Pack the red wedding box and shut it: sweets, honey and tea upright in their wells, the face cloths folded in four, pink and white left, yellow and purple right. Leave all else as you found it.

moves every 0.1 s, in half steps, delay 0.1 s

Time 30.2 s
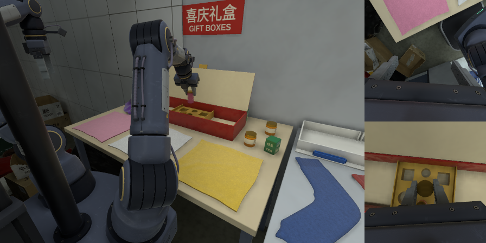C525 R510572482521584550593499462031e483503378 L370533433500600500543500410110e354497360

R500552500
R501552497502500499500
R501546497
R501534497
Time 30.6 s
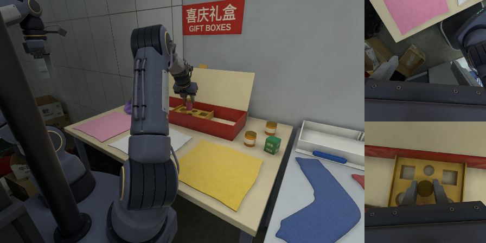C525 R510582482521584551593500463031e483505380 L370533433500600500543500410110e354497360

R501522497
R501508497
hold
R501498497
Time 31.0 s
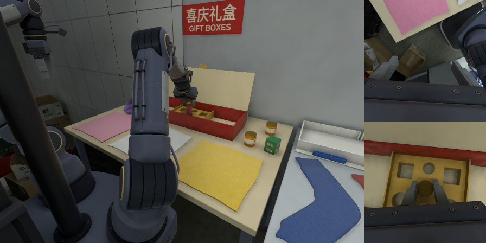C525 R510586482521584551593500463031e482506382 L370533433500600500543500410110e354497360

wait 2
R501500497
R499502498
R499504498
R501504497
R501504497
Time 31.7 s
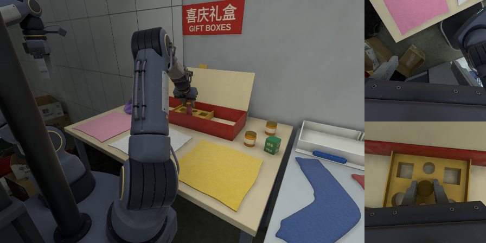C525 R510587482521584551593500463031e482507382 L370533433500600500543500410110e354497360

R501504497
R501504497
R501504497
R501508497
